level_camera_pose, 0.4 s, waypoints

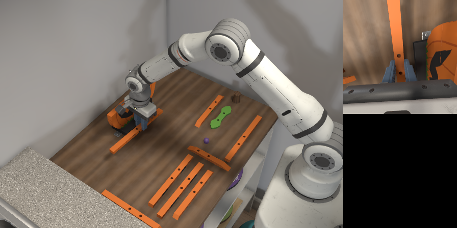R -106 1098 979, -2 100 2, -77 -2 64, 19. Base. Camera 1168, 0 73 68, 100 0 0
R474775495498600502423498564019 B500500500

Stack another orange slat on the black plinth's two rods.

R477750504493600505420492559009
